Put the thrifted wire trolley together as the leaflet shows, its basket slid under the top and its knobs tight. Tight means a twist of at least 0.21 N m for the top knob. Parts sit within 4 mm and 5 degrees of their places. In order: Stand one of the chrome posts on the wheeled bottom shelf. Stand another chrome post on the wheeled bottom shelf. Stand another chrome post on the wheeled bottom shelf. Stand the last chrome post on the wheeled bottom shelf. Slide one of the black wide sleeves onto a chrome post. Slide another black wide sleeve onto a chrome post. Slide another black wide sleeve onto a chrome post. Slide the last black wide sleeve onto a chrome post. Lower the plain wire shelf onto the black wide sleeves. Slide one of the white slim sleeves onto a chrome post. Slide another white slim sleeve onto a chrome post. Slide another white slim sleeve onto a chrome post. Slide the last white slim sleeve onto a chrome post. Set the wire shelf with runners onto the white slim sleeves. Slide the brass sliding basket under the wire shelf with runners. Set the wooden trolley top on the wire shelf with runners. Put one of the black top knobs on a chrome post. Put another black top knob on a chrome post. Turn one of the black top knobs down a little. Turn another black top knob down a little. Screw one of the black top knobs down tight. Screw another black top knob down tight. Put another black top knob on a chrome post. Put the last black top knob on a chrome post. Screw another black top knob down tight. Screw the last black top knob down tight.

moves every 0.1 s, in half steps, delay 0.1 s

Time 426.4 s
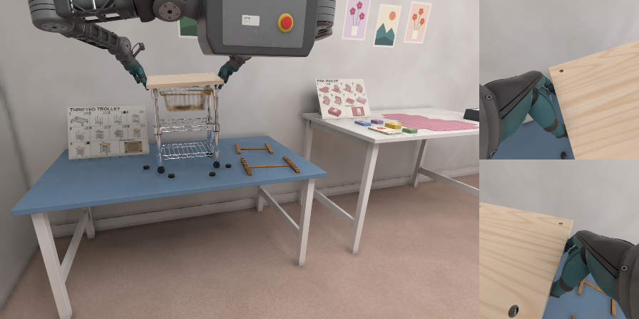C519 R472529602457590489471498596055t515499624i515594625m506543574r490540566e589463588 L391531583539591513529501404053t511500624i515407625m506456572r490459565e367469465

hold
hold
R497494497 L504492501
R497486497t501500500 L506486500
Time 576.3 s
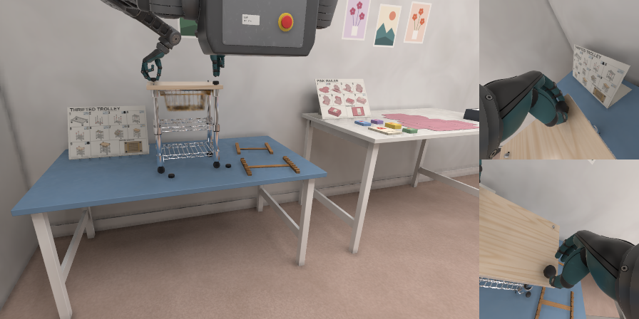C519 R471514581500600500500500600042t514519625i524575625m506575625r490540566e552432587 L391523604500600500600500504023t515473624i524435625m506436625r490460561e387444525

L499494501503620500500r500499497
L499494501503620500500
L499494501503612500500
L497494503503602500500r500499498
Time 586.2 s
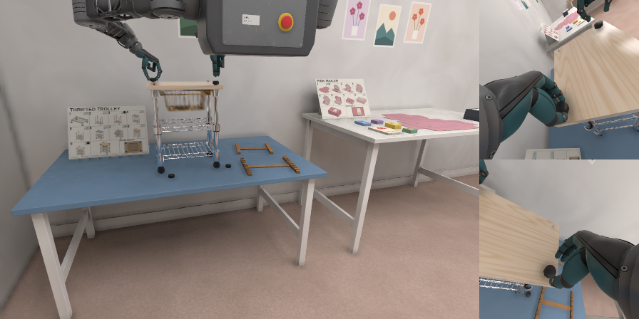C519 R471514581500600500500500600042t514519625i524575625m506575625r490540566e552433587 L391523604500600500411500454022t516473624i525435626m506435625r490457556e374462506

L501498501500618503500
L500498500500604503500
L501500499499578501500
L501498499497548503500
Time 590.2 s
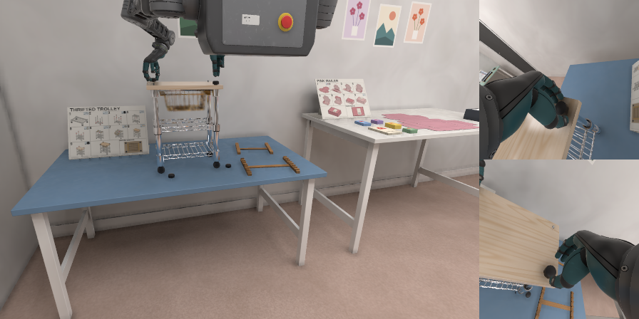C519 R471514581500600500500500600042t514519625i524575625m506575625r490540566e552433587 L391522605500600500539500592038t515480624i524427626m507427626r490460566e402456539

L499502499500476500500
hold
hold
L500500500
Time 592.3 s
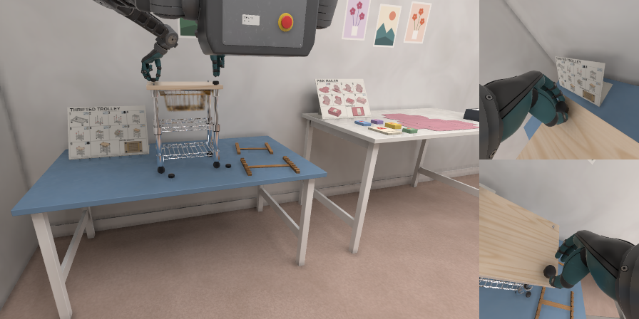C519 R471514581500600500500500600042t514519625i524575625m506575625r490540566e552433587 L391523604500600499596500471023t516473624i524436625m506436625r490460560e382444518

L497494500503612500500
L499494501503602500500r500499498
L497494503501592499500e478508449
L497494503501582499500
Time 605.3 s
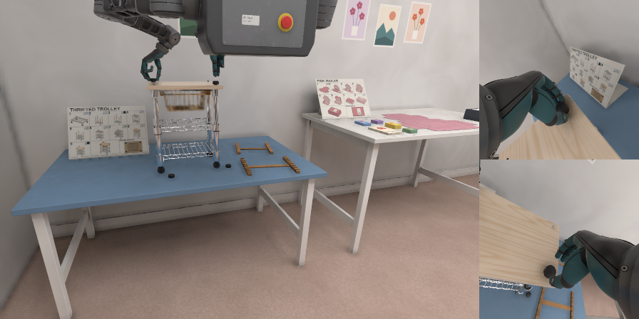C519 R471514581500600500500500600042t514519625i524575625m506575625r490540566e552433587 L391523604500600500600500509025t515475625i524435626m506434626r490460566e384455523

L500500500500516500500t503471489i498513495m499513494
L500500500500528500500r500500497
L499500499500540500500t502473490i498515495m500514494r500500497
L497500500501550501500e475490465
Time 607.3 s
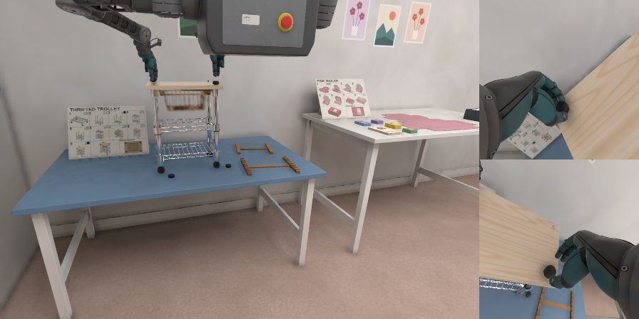C519 R471514581500600500500500600042t514519625i524575625m506575625r490540566e552433587 L391523604500600499504499400022t516472624i525435625m507435626r490458556e369454495

L499496501503556500500
L499496501501556501500
L500496500501556501500e504514517
L500496500500556500500
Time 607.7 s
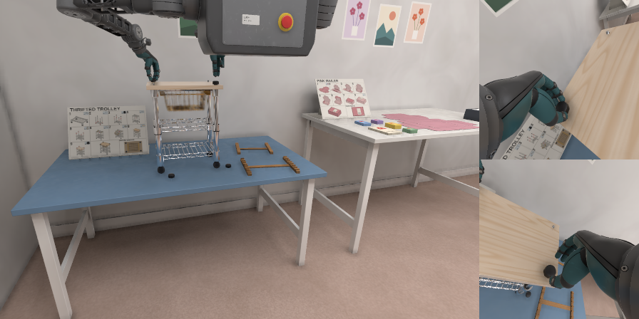C519 R471514581500600500500500600042t514519625i524575625m506575625r490540566e552433587 L391523604500600500467500406022t516472624i525435625m507435626r490458556e369457495

L499496501500556500500
L500496503500556500500
L500496503503556500500
L500498500503556500500e517508541
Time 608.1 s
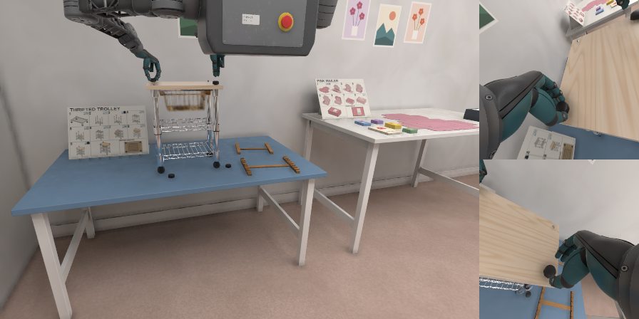C519 R471514581500600500500500600042t514519625i524575625m506575625r490540566e552433587 L391523604500600499434500425022t516472624i525435625m507435626r490458556e371460501

L500498500501556501500
L500498500500556500500
L501498501500556500500
L500498500500554500500t499473490r500499500
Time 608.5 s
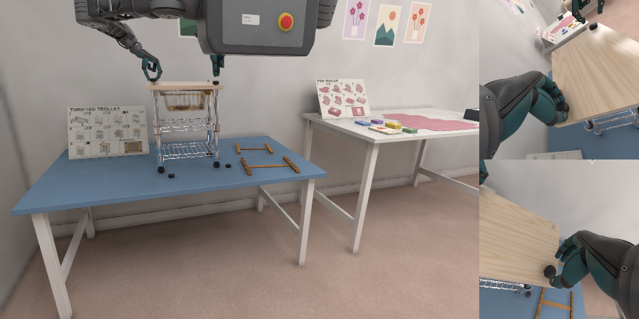C519 R471514581500600500500500600042t514519625i524575625m506575625r490540566e552433587 L391523604500600500411500455022t517472624i525435625m507436626r490458556e375462509

L500498500501546501500
L500498500500536500500
L500498500499520501500
hold
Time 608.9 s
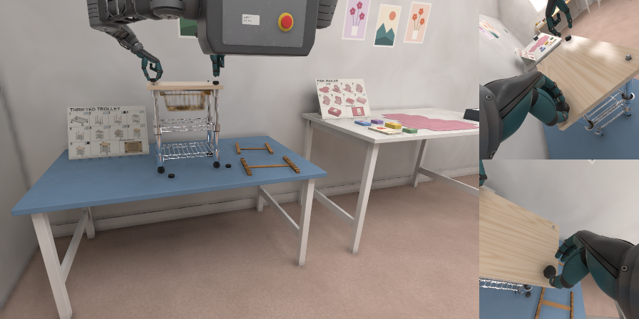C519 R471514581500600500500500600042t514519625i524575625m506575625r490540566e552433587 L391523604500600500401501486022t517472624i525435625m507436626r490457556e381464518

L500498500500502500500
hold
Lt497473490
L500498500500508500500
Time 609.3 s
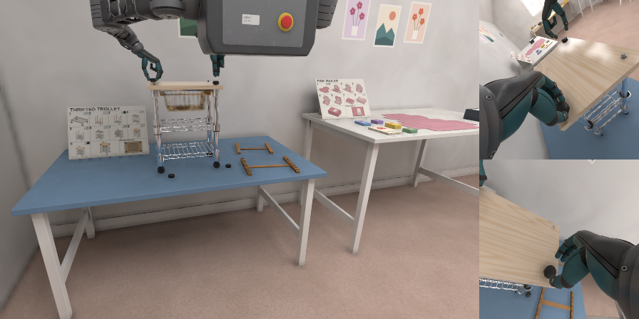C519 R471514581500600500500500600042t514519625i524575625m506575625r490540566e552433587 L391523604500600500401500489022t517472624i525435625m507436626r490457556e382464519

L500498500500518500500
L500498500500528500500
L500498500500532500500
L500498500500526500500e524490530
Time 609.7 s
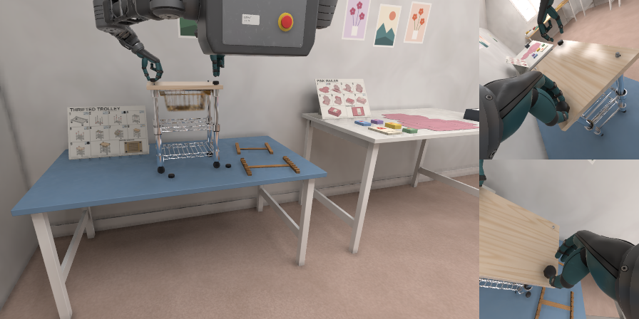C519 R471514581500600500500500600042t514519625i524575625m506575625r490540566e552433587 L391523604500600500400500499022t517472624i525435625m506436625r490457556e384464523

L500498500500514500500t496473490m499512494
hold
hold
hold
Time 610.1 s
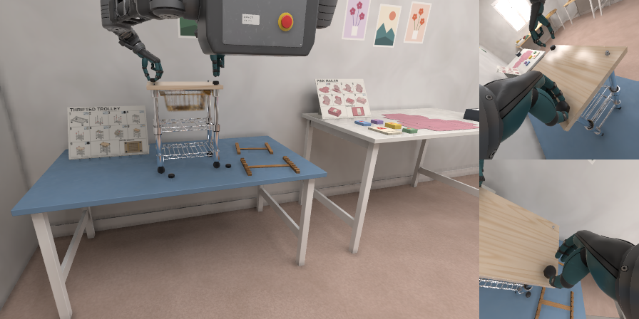C519 R471514581500600500500500600042t514519625i524575625m506575625r490540566e552433587 L391523604500600500401500510021t517472624i524435625m505437625r490457556e387463526

Lt495473490
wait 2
L500500500500510500500
L500500500500518500500
L500500500500524500500
L500500500500522500500t494473490
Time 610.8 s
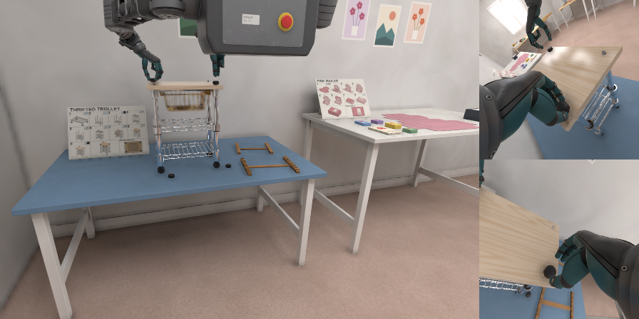C519 R471514581500600500500500600042t514519625i524575625m506575625r490540566e552433587 L391523605500600500401500517021t517472624i524435625m505437625r490457556e389463528

L501500499500516500500
hold
hold
hold
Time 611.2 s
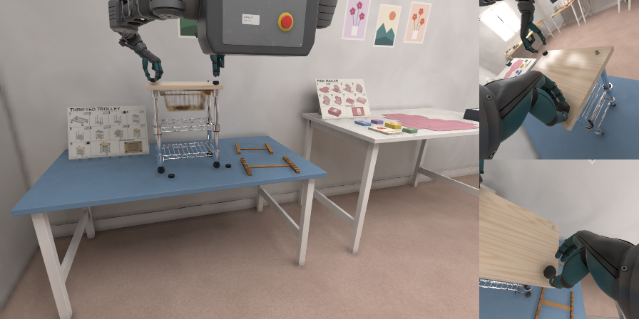C519 R471514581500600500500500600042t514519625i524575625m506575625r490540566e552433587 L391523605500600500403500525021t516472624i524435625m505437625r490457556e392464531

hold
hold
hold
L500500497t493473490i497516495m501511495
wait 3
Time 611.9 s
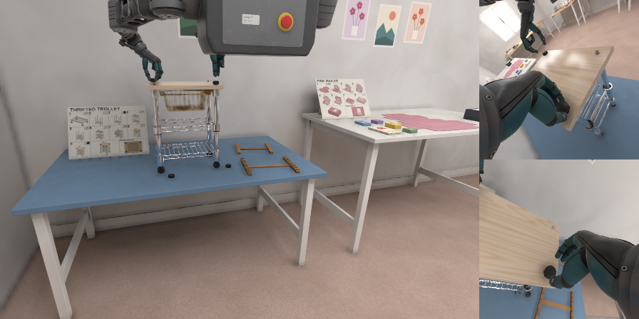C519 R471514581500600500500500600042t514519625i524575625m506575625r490540566e552433587 L391523604500600500403500525021t515472624i523435625m506437625r490457556e392464531

Lt497486496i499508498m500506498
Lt501500500i501500500m499500500
Lt500502500i500498500m500498500
Lt500504500i500496500m500496500
Lt499509500i499491500m501489500r500501502
Li500492500m501488500r500502506
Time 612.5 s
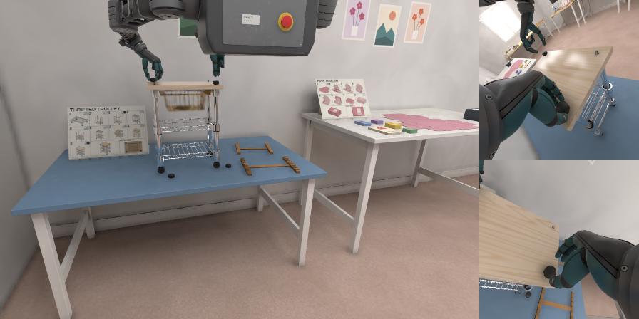C519 R471514581500600500500500600042t514519625i524575625m506575625r490540566e552433587 L391523604500600500403500525027t515475624i524432626m506434625r490457556e392464531

Lt500505500i500496500m501492500r500503507
Lm500498500r500502506
Lt501499500r500501504
Lr500500503
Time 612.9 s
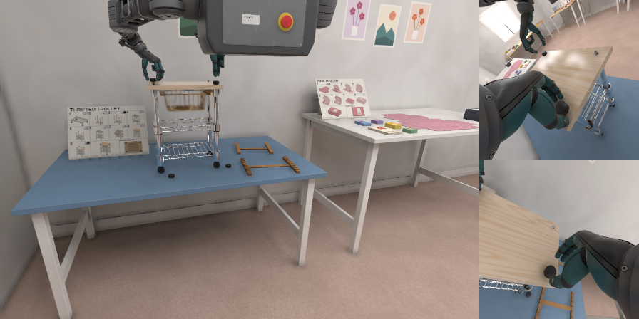C519 R471514581500600500500500600042t514519625i524575625m506575625r490540566e552433587 L391523604500600500403500526043t515482624i523425626m507424625r490460563e392464531

Lm500501500
hold
hold
L500498500
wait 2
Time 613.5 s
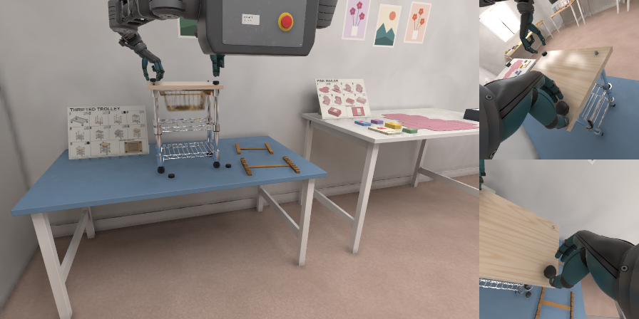C519 R471514581500600500500500600042t514519625i524575625m506575625r490540566e552433587 L391523604500600500403500526041t515481625i523425626m506425625r490460566e392464531

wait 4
L500492500
L500482500
L500470500
L500462500
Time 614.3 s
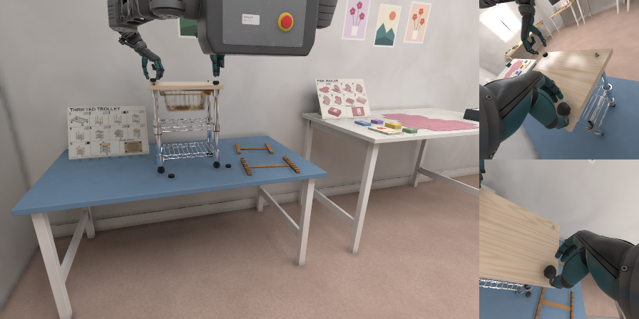C519 R471514581500600500500500600042t514519625i524575625m506575625r490540566e552433587 L391521604500600500403500526041t515481625i523425626m506425625r490460566e391463531

L500466500
L500474500
hold
L500494500
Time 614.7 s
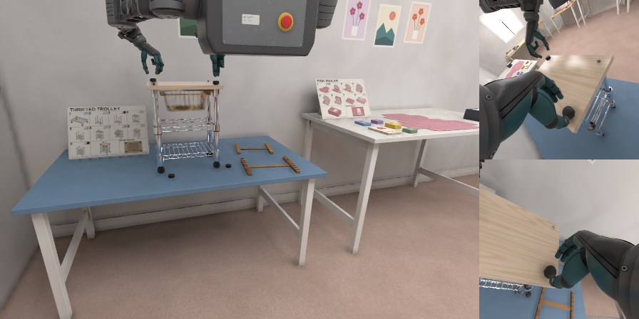C519 R471514581500600500500500600042t514519625i524575625m506575625r490540566e552433587 L391514604500600500403500526041t515481625i523425626m506425625r490460566e391460530

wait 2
B500500505
B500500518
B500500537
B500499554
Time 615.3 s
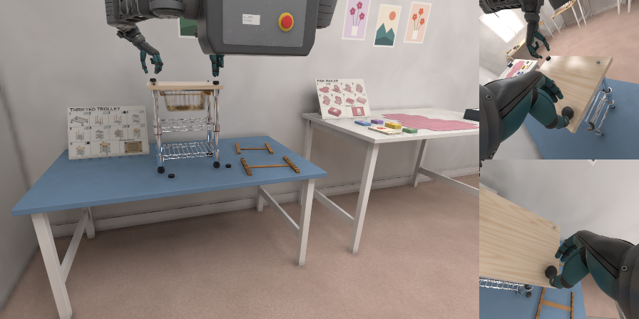C519 R470514581500600500498500600042t514519625i524575625m506575625r490540566e550433588 L389514602500600500403500524041t515481625i523425626m506425625r490460566e390460528

B500499564
B500499564
B500500557
B500500543
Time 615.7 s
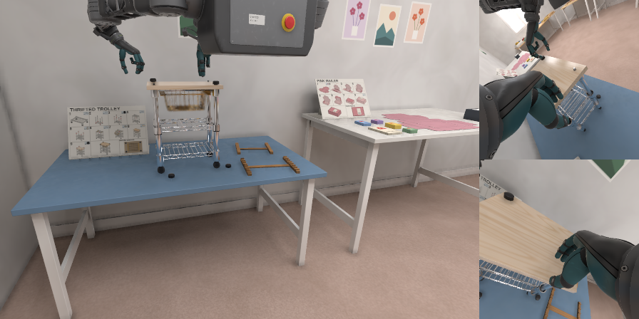C519 R454514573500600500482500598042t514519625i524575625m506575625r490540566e532433593 L371514581500600500400500508041t515481625i523425626m506425625r490460566e384460508

B500500523
hold
hold
hold
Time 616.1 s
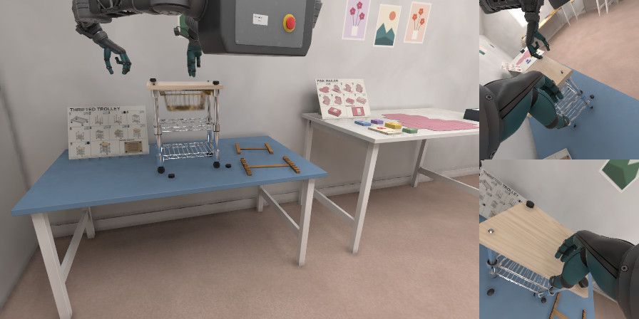C519 R447514568500600500474500597042t514519625i524575625m506575625r490540566e523433594 L363514569500600500400500500041t515481625i523425626m506425625r490460566e382460498

hold
R514492510t501499500i500501500m500501500
R532484522
R558470543
